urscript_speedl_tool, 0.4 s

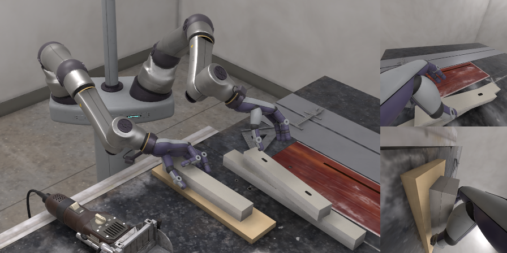R 48 1025 1288, 62 49 -62, 70 1 71, 80, tips 16 3 137, 27 100 138, 5 100 138, -11 30 87. L 270 908 1319, 35 77 -54, -83 -2 -56, 79, tips 16 -3 137, 27 -99 138, 6 -99 138, -16 -100 134. Camera 1934, 2 55 84, 100 -4 0

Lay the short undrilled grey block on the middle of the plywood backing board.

speedl(in_tool([-0.020, -0.001, -0.038, 0.00, 0.00, 0.00]), a=5) # right
rq_move(63) # right
set_thumb([0.000, 0.000, 0.000]) # right
set_index([0.000, 0.000, 0.000]) # right
set_middle([0.000, 0.000, 0.000]) # right
set_ring([0.000, 0.000, 0.000]) # right
speedl(in_tool([0.000, 0.000, 0.000, 0.00, 0.00, 0.00]), a=5) # left
rq_move(63) # left
set_thumb([0.000, 0.000, 0.000]) # left
set_index([0.000, 0.000, 0.000]) # left
set_middle([0.000, 0.000, 0.000]) # left
set_ring([0.000, 0.000, 0.000]) # left
